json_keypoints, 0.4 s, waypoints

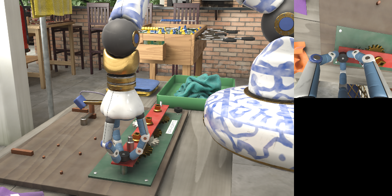R 389 196 75, 0 0 -100, -34 -94 0, 25, tips 0 -20 147, 17 10 147, -18 11 147. Base. Camera 170 784 397, 26 -92 -30, -96 -27 0
{"arm": {"points": [389.0, 196.3, 194.8, 396.7, 217.5, 74.9, 381.4, 175.4, 74.8], "thumb": [0.0, -20.4, 146.8], "index": [17.2, 9.6, 146.8], "middle": [-18.0, 10.6, 147.1]}, "base": [0.0, 0.0, 0.000]}

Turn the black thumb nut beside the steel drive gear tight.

{"arm": {"points": [389.2, 195.4, 195.0, 397.6, 207.3, 75.1, 380.6, 185.9, 74.9], "thumb": [0.0, -4.4, 139.8], "index": [-1.8, -1.4, 135.8], "middle": [3.0, -1.4, 135.1]}}
